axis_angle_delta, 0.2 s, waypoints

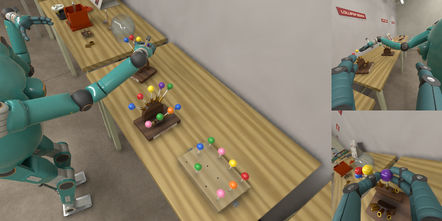R 713 112 1033, 47 83 -30, 76 -55 -34, 17, tips 0 -19 145, 12 16 146, -12 14 146. L 230 354 1115, 53 -85 -7, -84 -51 -18, 126, tips 0 75 145, 12 -74 147, -12 -74 147. Base. Camera 369 -861 1690, 28 59 -76, 90 -43 0

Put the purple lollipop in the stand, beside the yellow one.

right position: 0.0 0.2 -0.3; rotation: -0.66 0.65 0.38 0.6; gripper: 1.9; thumb: 0.0 -0.2 0.0; index: 0.0 0.1 0.0; middle: 0.0 0.1 0.0
left position: 0.1 0.1 0.0
base: 0.0 0.0 0.0
